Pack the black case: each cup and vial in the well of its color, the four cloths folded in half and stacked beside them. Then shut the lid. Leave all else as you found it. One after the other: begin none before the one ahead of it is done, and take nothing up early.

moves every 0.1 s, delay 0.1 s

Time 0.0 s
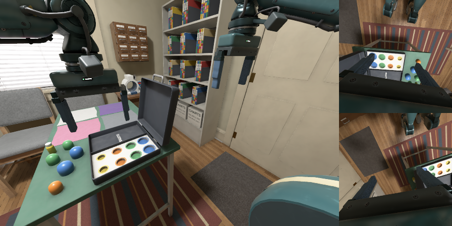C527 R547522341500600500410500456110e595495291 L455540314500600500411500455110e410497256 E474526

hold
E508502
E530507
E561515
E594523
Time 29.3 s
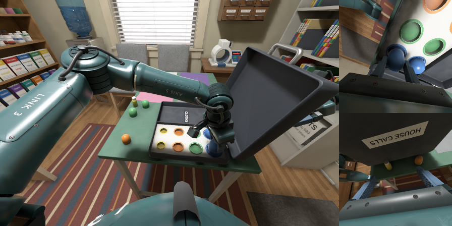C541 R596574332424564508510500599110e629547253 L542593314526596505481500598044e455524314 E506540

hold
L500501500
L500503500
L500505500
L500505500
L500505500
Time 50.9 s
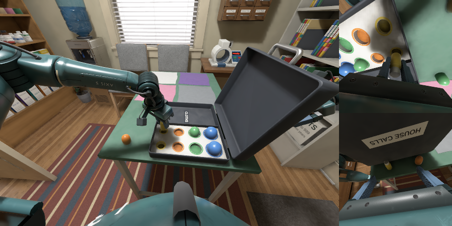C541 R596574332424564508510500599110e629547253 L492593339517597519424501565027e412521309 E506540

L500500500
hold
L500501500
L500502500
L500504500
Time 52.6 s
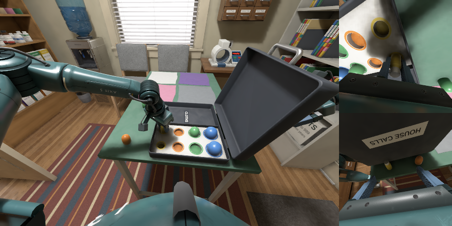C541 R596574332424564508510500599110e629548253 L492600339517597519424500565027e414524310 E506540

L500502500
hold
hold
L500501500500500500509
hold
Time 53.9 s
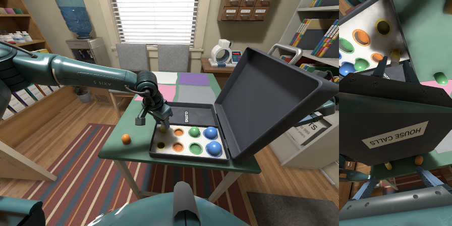C541 R596574332424564508510500599110e629548253 L490588339517597520424500565052e411518307 E506540

L480493536500492500500
L478499541500490500500
L478500542500490500500
L478500542500490500500
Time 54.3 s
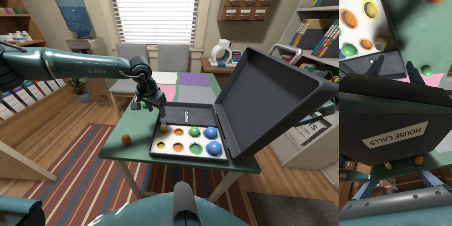C541 R596574332424564508510500599110e629547253 L482585354515597521416501554062e409520307 E506540

L478500543500490500500e506504504
L477500543501490501500e509503505
L478500542501490501500e511505506
L478500542500490500500e513507507
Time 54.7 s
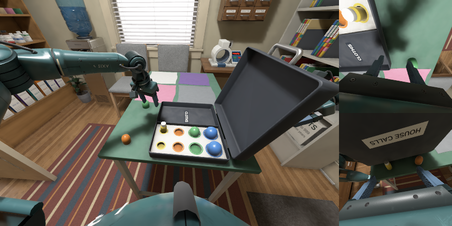C541 R596574332424564508510500599110e629548253 L472585372511597523409500542062e413522309 E506540

L479501539500491500500
L483503534501492500500
L488506525501494500500
L493510514501496500500
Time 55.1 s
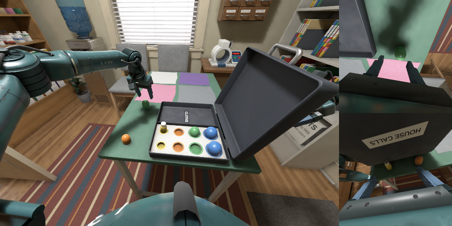C541 R596574332424564508510500599110e629547253 L464586388508597524404500530062e419526313 E506540

L497509506
hold
hold
hold
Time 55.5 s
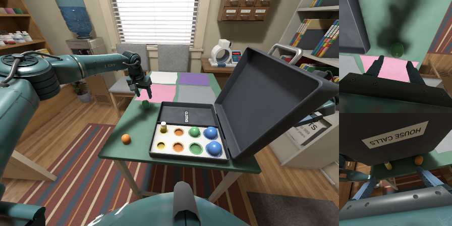C541 R596574332424564508510500599110e629547253 L463589390507596525404500527062e420528313 E506540

L499500500
hold
L499500500
hold
hold
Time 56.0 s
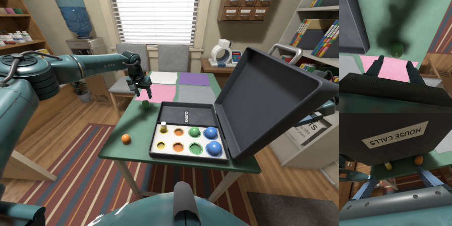C541 R596574332424564508510500599110e629548253 L462588390507596525404500527062e419528313 E506540

hold
L500505500
L500510500
L500516500
L500519500499500500500
L500521500
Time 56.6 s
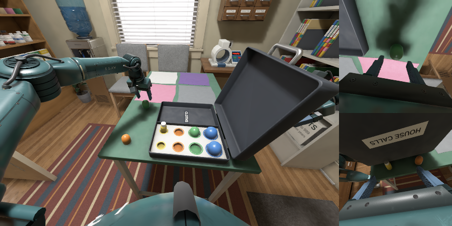C541 R596574332424564508510500599110e629548253 L462593390507596525404500527062e420531314 E506540

L500520501
L500516500
L501510500
L500505500
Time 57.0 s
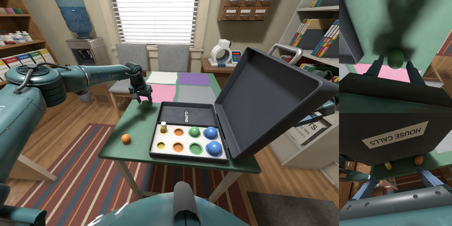C541 R596574332424564508510500599110e629547253 L462601391507597524404500527062e420534314 E506540

hold
L500500500
L500500500500500500497
hold
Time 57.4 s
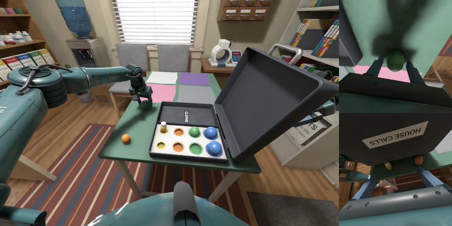C541 R596574332424564508510500599110e629547253 L462602391507597524404500527059e420534314 E506540

L500499500500500500497
hold
L500500500500500500497
L500500500
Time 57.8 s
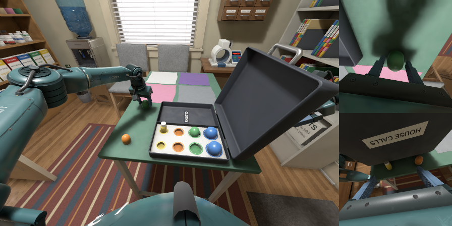C541 R596574332424564508510500599110e629547253 L462602391507597524404500527053e420534314 E506540

L500500500500500500497
hold
L500500500500500500497
hold
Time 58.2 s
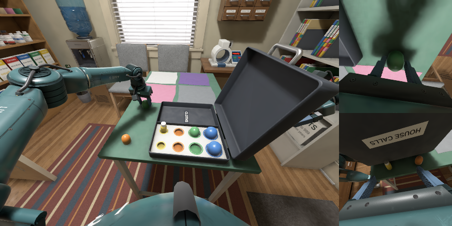C541 R596574332424564508510500599110e629547253 L462602391507597524404500527047e420534314 E506540

L500500500500500500497
hold
L500500500500500500497
hold
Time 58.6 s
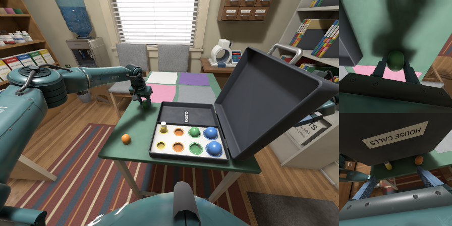C541 R596574332424564508510500599110e629547253 L462602391507597524404500527042e420534314 E506540

hold
L500500500500500500497
hold
hold
hold
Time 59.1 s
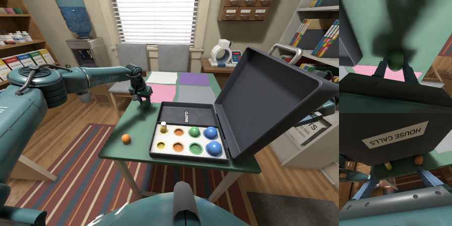C541 R596574332424564508510500599110e629547253 L462602391507597524404500527039e420534314 E506540

L500500500500500500497
L500500500500500500496
L501500500500500500509
L501500500500500500497
hold
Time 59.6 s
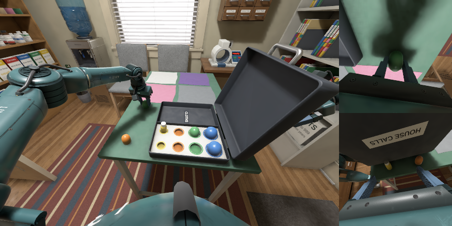C541 R596574332424564508510500599110e629547253 L462602391507597524404500527038e420534314 E506540

hold
L500500500500500500496
L500500500500500500509
L500500500500500500497
L500500500500500500496
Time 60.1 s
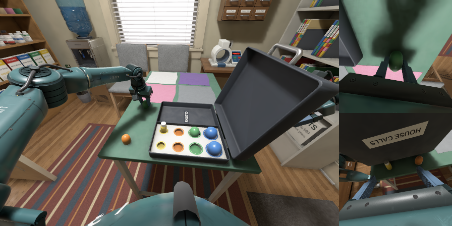C541 R596574332424564508510500599110e629548253 L462602391507597524404500527035e420534314 E506540

L500500500500500500509
L500494500500500500497
L500483500
L500470500
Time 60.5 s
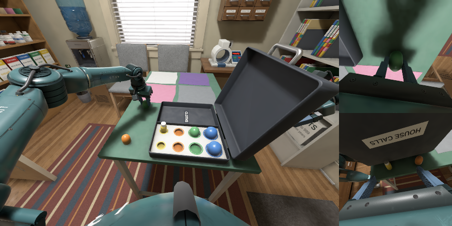C541 R596574332424564508510500599110e629547253 L462600391507597524404500527035e420533314 E506540

L500459500500500500509
L503457497500501500509
L507462491500502500500
L515474482500505500500
